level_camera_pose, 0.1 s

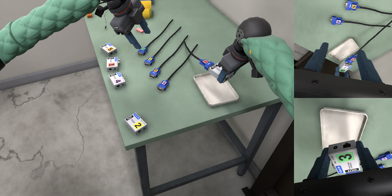R 248 574 634, -11 96 27, -82 7 -56, 49. L -41 447 695, 39 91 15, 48 -34 81, 56. Camera 1495, -4 73 68, 100 5 0
R562643408489596527418507444049 L490612424539591515548466581056

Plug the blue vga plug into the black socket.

R563653409488596525414503449040 L490612424538591515548466581056
